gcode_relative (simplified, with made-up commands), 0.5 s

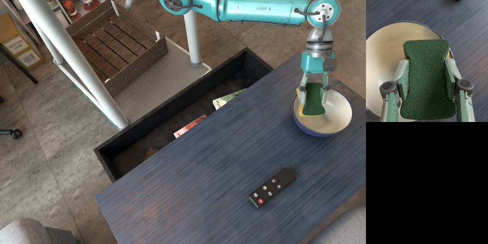R 946 136 676, 42 -43 -80, -73 -69 -1, 42. Camera 1039 -356 1357, -41 24 -88, 69 71 -13

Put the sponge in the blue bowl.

G91 G1 X15.7 Y10.5 Z-7.6 A0.2 B0.8 C0.8 S40.4
